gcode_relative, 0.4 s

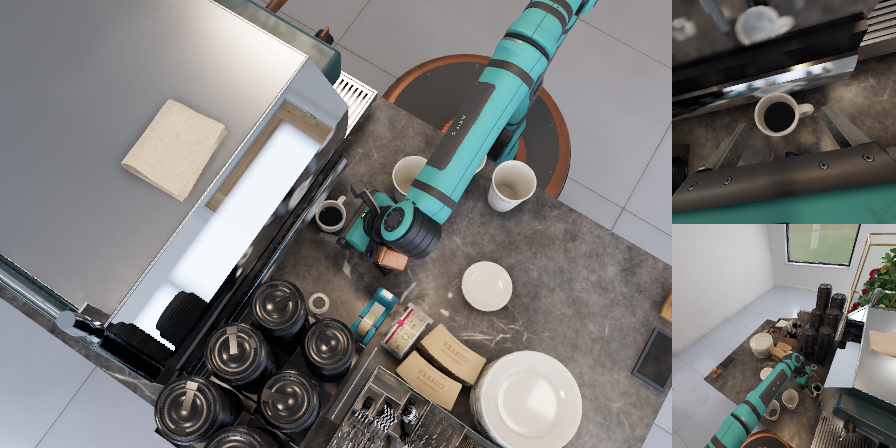R 315 -463 60, -47 -45 -76, -70 72 0, 99. Camera 719 -562 1360, -29 6 -96, 20 98 0

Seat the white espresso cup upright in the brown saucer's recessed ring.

G91 G1 X-6.4 Y-6.2 Z-9.6 A0.0 B0.0 C0.0 S99.6
